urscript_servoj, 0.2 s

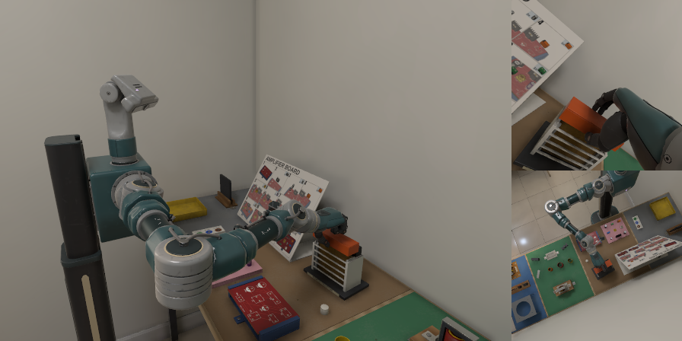R joints 76 92 -80 116 47 -27 46, 554 -366 954, 49 4 -87, 87 8 50, 44, tips 15 17 125, 23 76 125, 6 76 125, -10 43 56, -22 42 51. Torso joints 592. Base. Camera -53 -973 1415, 47 83 -30, 87 -49 0
servoj([1.3293, 1.6092, -1.3935, 2.0302, 0.8211, -0.4743, 0.8033])
rq_move(139)
set_thumb([0.015, 0.017, 0.125])
set_index([0.023, 0.076, 0.125])
set_middle([0.006, 0.076, 0.125])
set_ring([-0.010, 0.043, 0.056])
set_little([-0.022, 0.042, 0.051])
set_torso([0.592])
set_base([0.000, 0.000, 0.0000])

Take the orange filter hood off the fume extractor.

servoj([1.3513, 1.6304, -1.3476, 2.0567, 0.9151, -0.5218, 0.7349])
rq_move(178)
set_thumb([0.017, 0.044, 0.118])
set_index([0.022, 0.063, 0.123])
set_middle([0.006, 0.063, 0.122])
